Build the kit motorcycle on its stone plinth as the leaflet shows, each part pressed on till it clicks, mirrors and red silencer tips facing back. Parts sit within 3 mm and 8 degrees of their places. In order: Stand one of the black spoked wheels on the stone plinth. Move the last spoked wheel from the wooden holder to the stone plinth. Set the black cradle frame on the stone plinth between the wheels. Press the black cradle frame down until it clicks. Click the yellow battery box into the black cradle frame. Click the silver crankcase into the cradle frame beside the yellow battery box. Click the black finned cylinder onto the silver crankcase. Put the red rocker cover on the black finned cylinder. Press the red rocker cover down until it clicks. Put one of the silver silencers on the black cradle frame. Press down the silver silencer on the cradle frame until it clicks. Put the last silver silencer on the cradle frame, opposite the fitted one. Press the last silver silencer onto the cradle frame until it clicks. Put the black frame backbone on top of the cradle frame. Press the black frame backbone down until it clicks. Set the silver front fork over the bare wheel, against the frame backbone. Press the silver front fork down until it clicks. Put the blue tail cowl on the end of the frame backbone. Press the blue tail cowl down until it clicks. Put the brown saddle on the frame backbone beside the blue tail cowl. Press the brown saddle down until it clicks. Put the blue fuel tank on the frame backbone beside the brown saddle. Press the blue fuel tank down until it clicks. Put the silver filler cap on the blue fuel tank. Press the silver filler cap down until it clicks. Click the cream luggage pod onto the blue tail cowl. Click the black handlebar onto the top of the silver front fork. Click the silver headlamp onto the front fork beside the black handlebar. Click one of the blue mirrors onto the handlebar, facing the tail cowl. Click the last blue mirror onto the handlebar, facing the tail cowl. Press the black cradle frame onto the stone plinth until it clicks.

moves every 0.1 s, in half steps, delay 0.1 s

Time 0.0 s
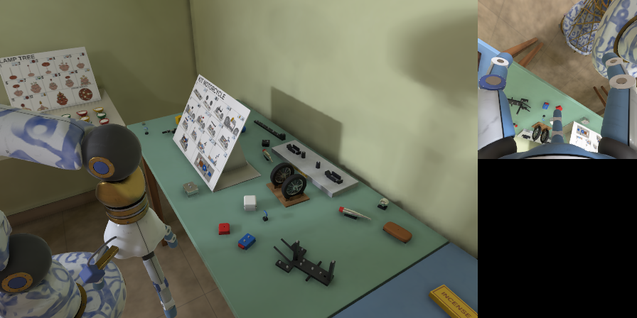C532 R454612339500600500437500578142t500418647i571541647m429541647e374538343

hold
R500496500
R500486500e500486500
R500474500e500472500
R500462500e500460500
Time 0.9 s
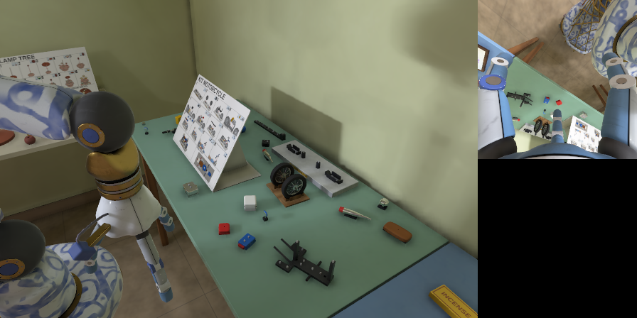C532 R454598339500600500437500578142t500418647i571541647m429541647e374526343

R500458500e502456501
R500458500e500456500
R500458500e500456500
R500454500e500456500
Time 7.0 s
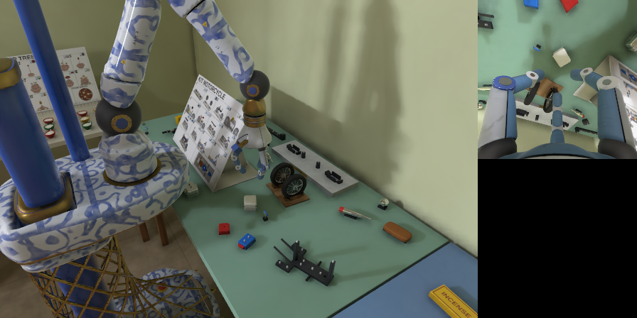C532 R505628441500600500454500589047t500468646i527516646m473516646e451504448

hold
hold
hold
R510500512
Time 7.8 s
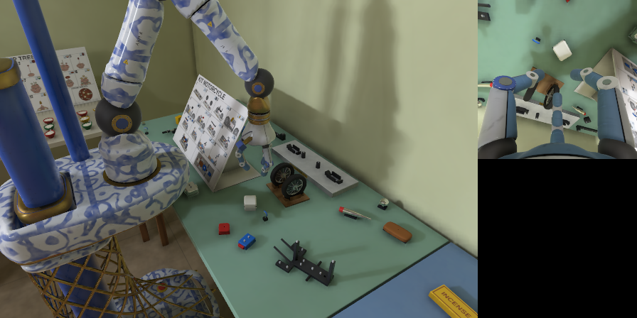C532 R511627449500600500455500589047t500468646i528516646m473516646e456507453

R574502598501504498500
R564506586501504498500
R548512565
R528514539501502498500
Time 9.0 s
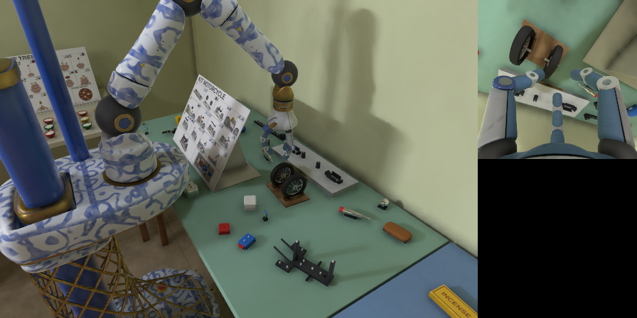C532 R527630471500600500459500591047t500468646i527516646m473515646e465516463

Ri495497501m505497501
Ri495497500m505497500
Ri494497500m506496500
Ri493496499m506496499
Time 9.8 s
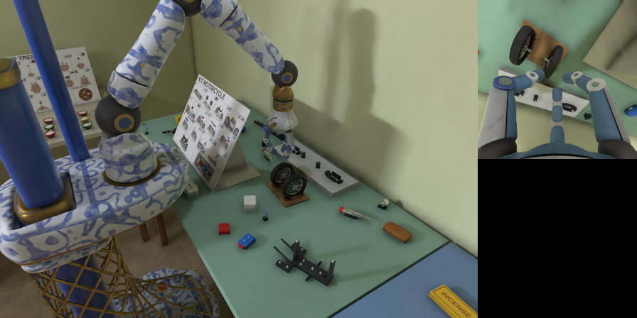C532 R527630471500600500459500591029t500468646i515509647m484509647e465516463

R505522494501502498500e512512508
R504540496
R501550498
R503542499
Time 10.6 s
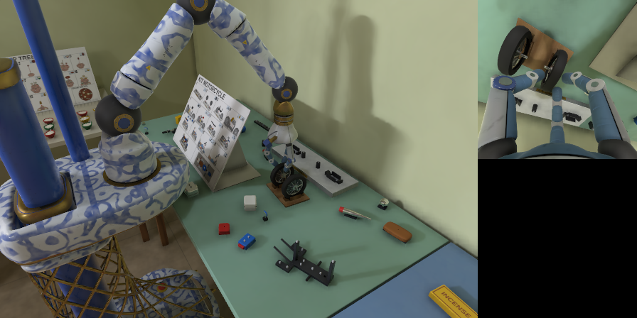C532 R528641470500600501460500591028t500468646i515508647m485509647e471521465

R500500500
Rt500502500i497499500m503499500
Rt500504500i495498500m505497500
Rt500504500i495497500
Rt500504501i495497500m505497500
Rt500504501i495497500m505497500
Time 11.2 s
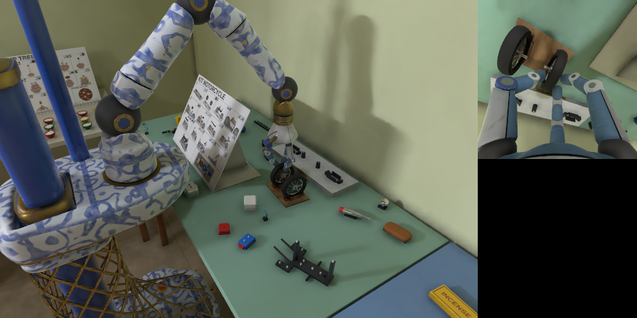C532 R528641470501600501460500591020t500472646i511506647m489506647e470521465

Rt500505500i495497500m505497500
Rt500501499i495497499
Rt500506498i495496496m506496496
Rt500512495i488492491m513492491
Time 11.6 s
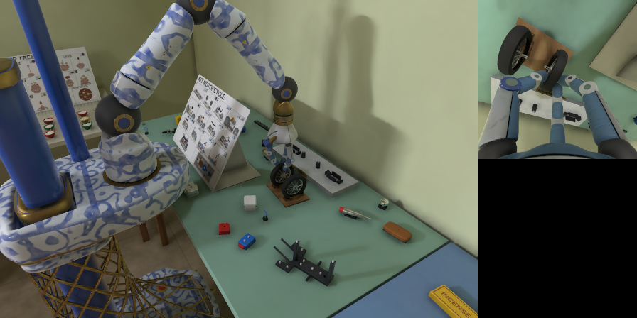C532 R528641470501600501459500591014t500473647i507505648m492505648e470521465

Rt500519492i482489486m519489485
Ri482488486m518489486
Rm517488487
hold
Ri483488487
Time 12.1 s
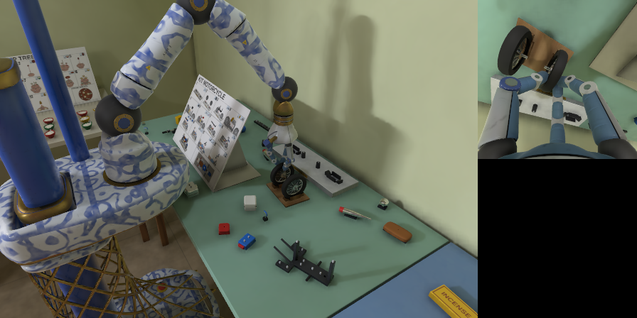C532 R528641470501600501460500591009t500475646i506504646m494504646e470521465

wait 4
R500494500
R502486501
R510476507500508500500
R520470514500520500500
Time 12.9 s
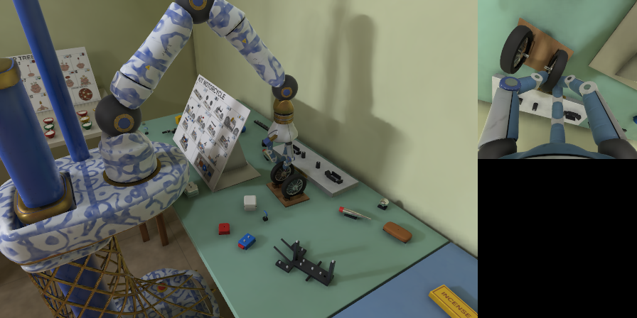C532 R529639470501600501461500592009t500475646i506504646m494504646e469520465

R532470534502538501500
R543472553500556500500t500518493i484488488m516487488
R545478579499574502500
R544484599500586500500
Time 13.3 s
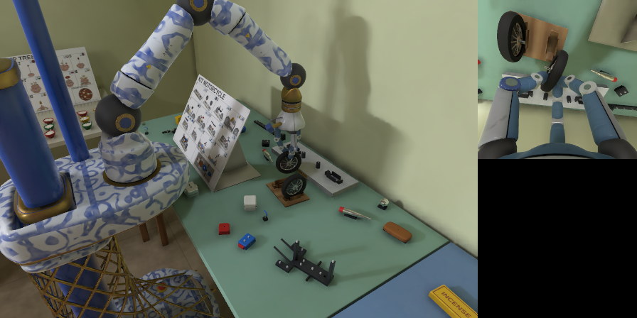C532 R535633479500600500491500600009t500475646i506504646m494504646e470522469

R540488612500592500500i482489486m518489486e503558573
R534490616501592498500e502564571
R529490615501588498500e503566560
R526494605501584498500
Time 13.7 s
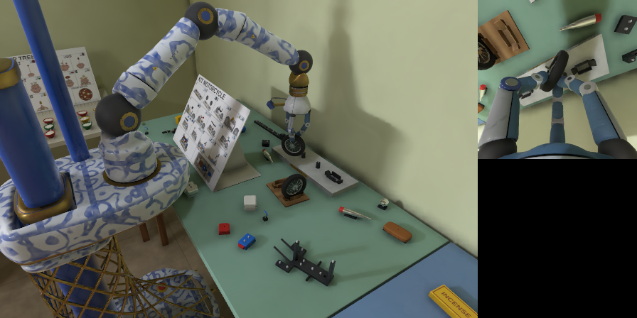C532 R544630505499600500560501580009t500475647i505504645m494504646e471538486

R520500584501568498500i482489487
R516506562501550498500
R509508536503530499500
R504508515
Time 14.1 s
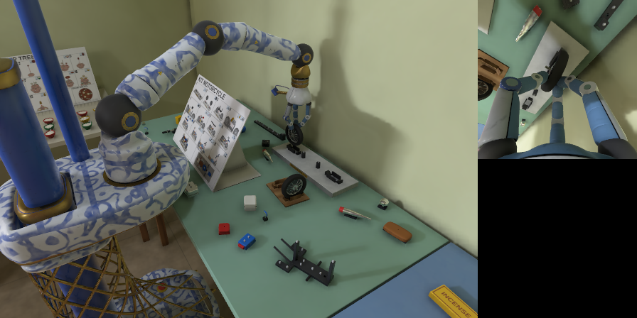C532 R547631519499600499586501552009t500476647i505504646m494504646e473549491

R501506503503504499500
hold
R500500500500500500500
R500498500
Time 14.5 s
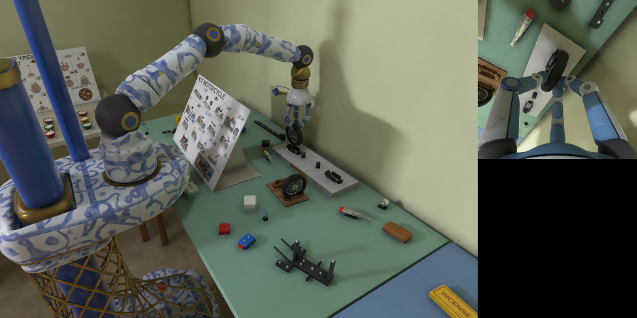C532 R547632519500600500587500550009t500476647i505504646m494504646e474549492

hold
R501498498
R504500496498498504500
R506502492496498504500
R505510494
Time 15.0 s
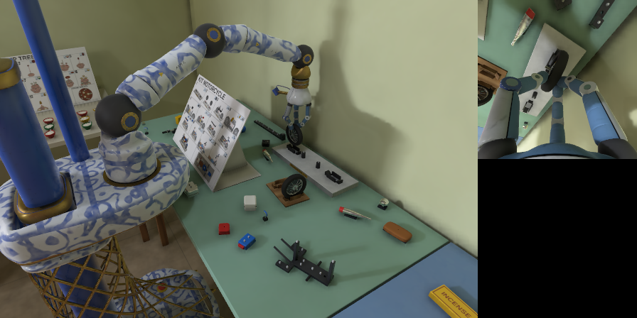C532 R547632519499600500586501551009t500476647i505504646m494504646e474550491

R501514498499500502500
R500514500
R500514500
R500514500
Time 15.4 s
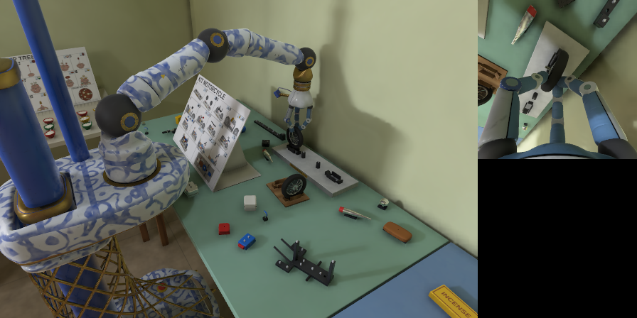C532 R548634518497600498586504551009t500476647i505504646m494504646e476553491

R500512500
R500510500
R500510500
R500508500
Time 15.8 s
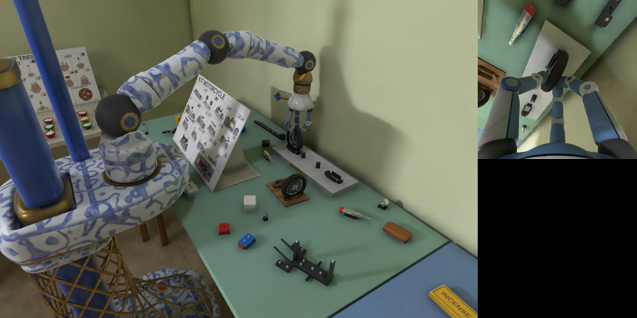C532 R548637518497600498586504551009t500476647i505504646m494504646e477554491

R500504500
hold
hold
R500502500t500492499i505502500m495502500
Rt500494499
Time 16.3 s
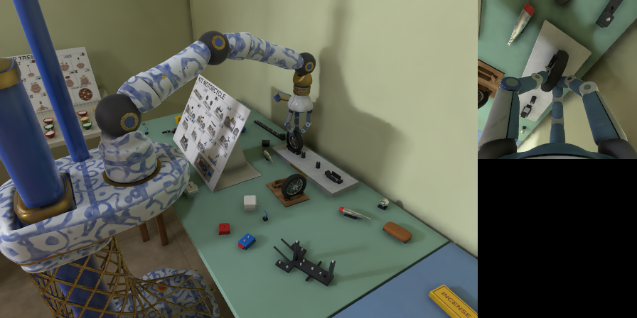C532 R548638518497600498586504551009t500475647i505504646m494504646e477554491

Rt500495498
Rt500492499i506503501m494503501
Rt500495500i506503501m494503501
Rt500497502
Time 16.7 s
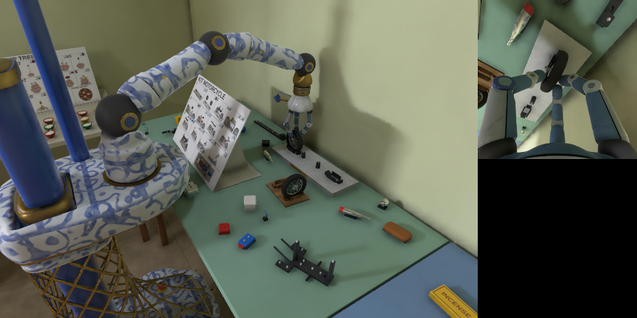C532 R548639518497600498586504551021t500469645i510506646m489506646e477554491

hold
Rt500501501m499501500
hold
hold
R500492500
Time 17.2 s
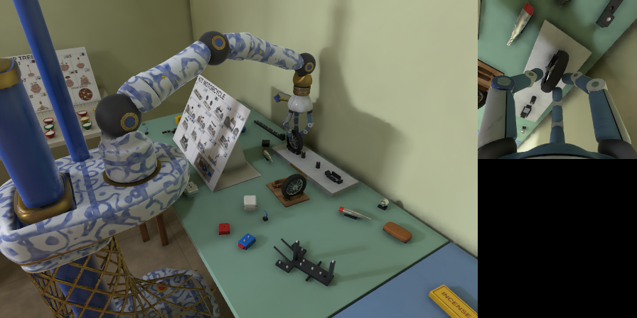C532 R548639518497600498586504551030t500466647i515509646m485509646e477554491

R499484497
R498472495500496500500
R497462487500492500500
R494458468500478500500
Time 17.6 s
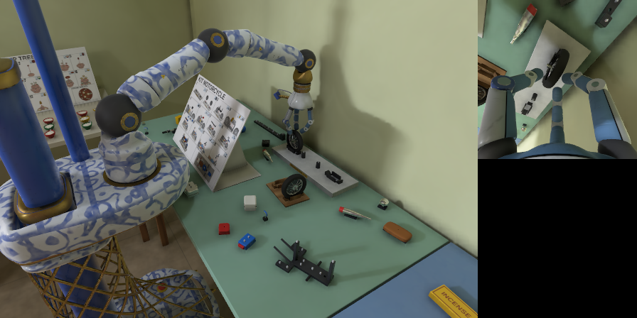C532 R548634518497600498585503553030t500466647i515509646m485509646e476552491

R488464444502464501500
R480476416502446501500e478430473
R474490395502432501500e479426462
R472500383502424501500e485430450
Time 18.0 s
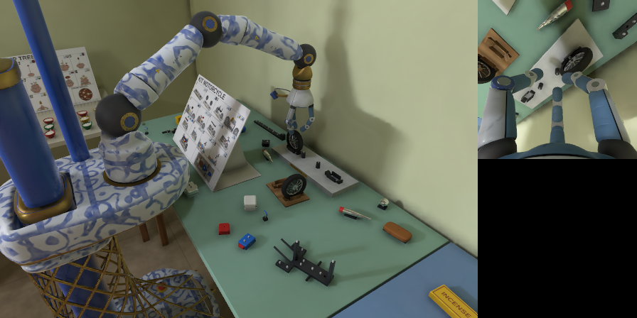C532 R544628501498600500560501580030t500466647i515509646m485509646e471536485

R474506375502420501500
R473508372500418500500
R474508375500418500500
R475510382500422500500
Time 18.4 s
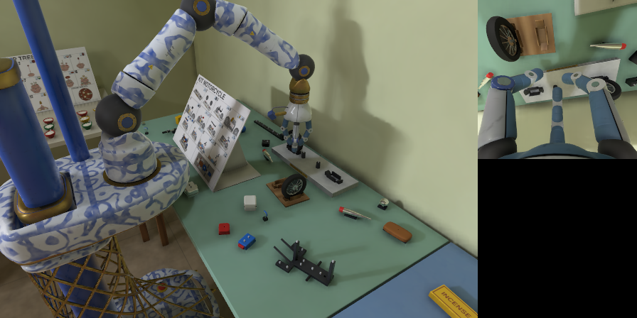C532 R539630475499600500505500600030t500466647i515508646m485509646e471524470

R477512390500428500500
R481514410500442500500
R486514435500458500500
R492514462499476502500
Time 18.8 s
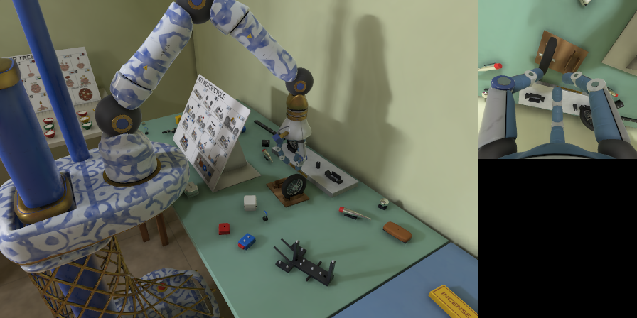C532 R535632457500600501466499594030t500466647i515508646m485509646e471520459

R496512485499488502500
R500506496e501504507
hold
hold
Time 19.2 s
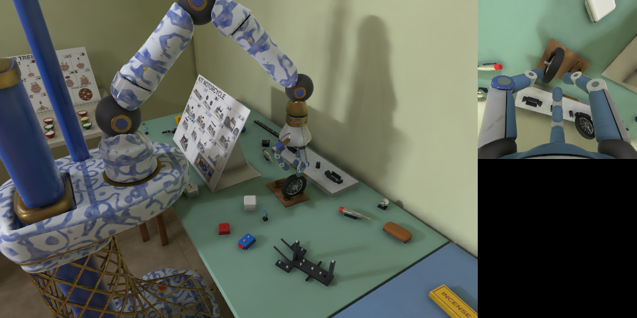C532 R535634454499600501458499591030t500466647i515508646m485509646e472520457

hold
R501506498498502499500
R503514499
R504526500501502498500
R504532500501502498500
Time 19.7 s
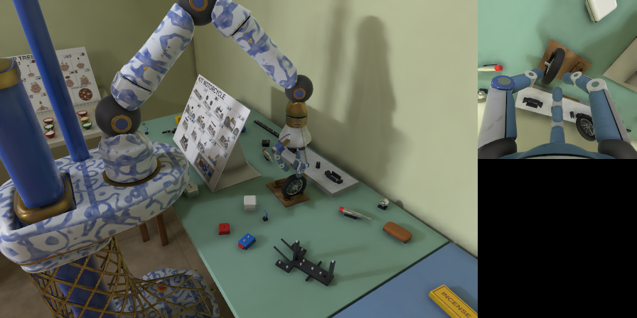C532 R535636454500600500459500591030t500466647i515508646m485509646e473521458

R500526500
R499514502
hold
R500502500
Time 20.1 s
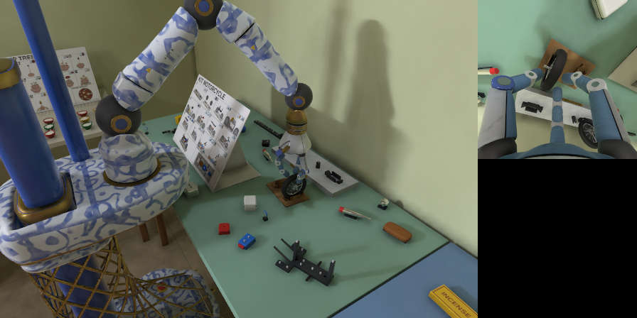C532 R535641454500600500460500592030t500466647i515508646m485509646e475523458

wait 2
Rt500503500i498499500m502499500
Rt500505500i496498500m504498500
Rt500505500
Rt500505500i496498500m504498500
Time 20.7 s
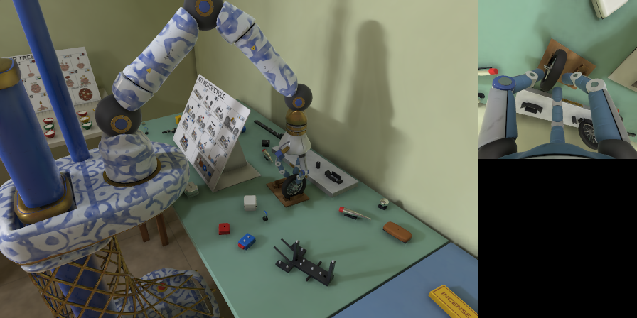C532 R535641454500600500460500592026t500468647i514508646m486508646e476523458

Rt500505500i496498500m504497500
Rt500505500i496498500m504497500
Rt500505500i496497500m504497500
Rt500499500i500499500m505497500
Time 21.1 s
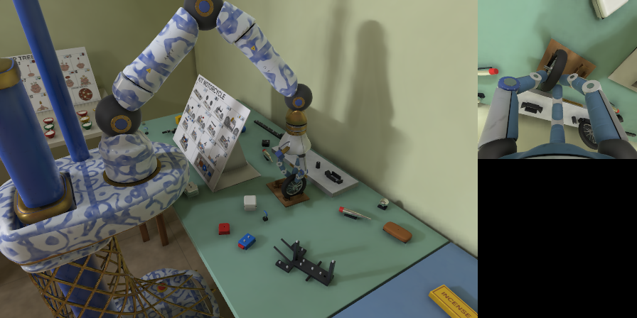C532 R535641454500600500460500592016t500474647i509506647m491506647e476523458

Rt500499500m505497500
Rt500506498i495497497m505497497
Rt500513495i487493492m511493491
Rt500519493i480489487m517489486
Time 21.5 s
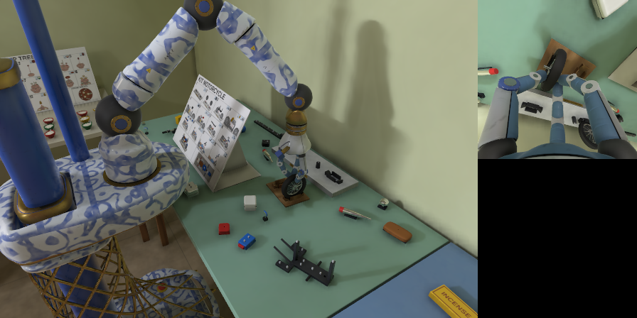C532 R535641454500600500460500592013t500474647i508505646m494505647e476523458

R500498500t500518492i481488486m519488485
R500492500i482488487
R502486501500502500500
R508478502500508500500
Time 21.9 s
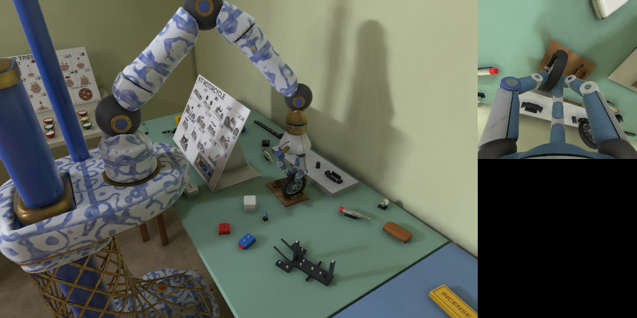C532 R535640454501600500460500592009t500476646i506504645m495504646e475523458

R519470507500520500500
R537468516500538500500
R554472523500556500500
R570482531500574500500
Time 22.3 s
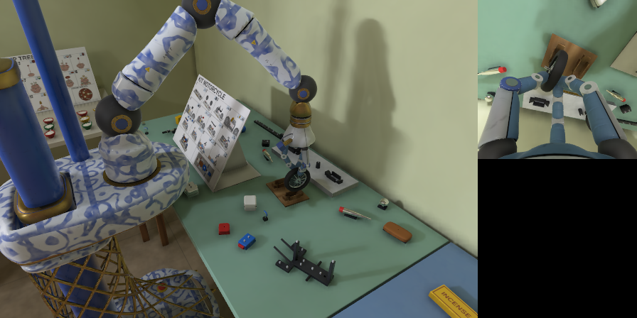C532 R541634456500600500479500598009t500476646i506504645m495504646e476525461

R580486536501588498500
R587488540499592497500
R587490540499592497500e543578531
R584492538501590498500e546586519
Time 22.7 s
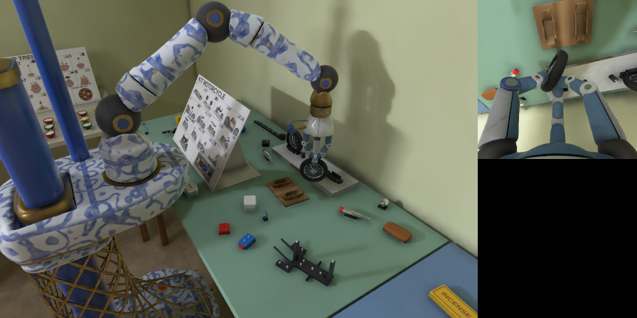C532 R558631464500600499540501592009t500476646i506504645m495504646e484539468

R580494536502584496500
R567500527502568496500
R549508518502552496500
R529510510501530498500
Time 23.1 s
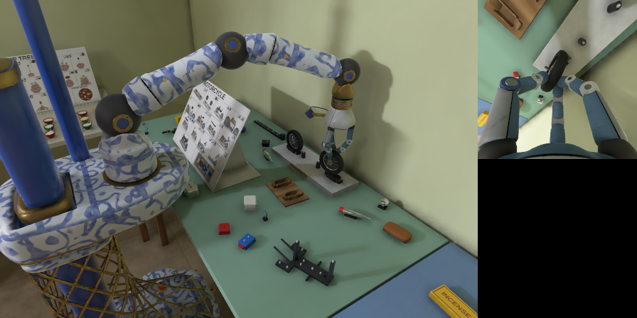C532 R571630470500600499580501560009t500476646i506504645m495504646e491553467

R513508505501514498500
R504504500m518488487
hold
R500500500
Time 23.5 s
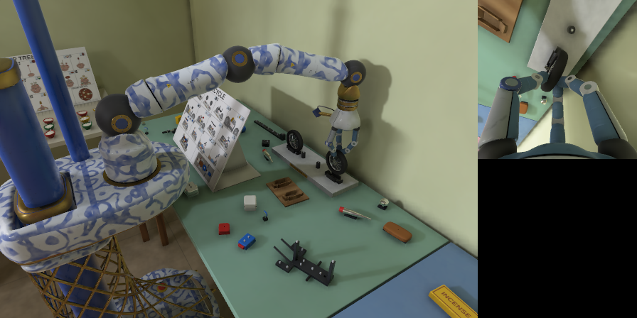C532 R575632472500600499588500548009t500476646i506504645m495504646e494559465

hold
R500500500
R500506500502498501500
R500512500502496501500
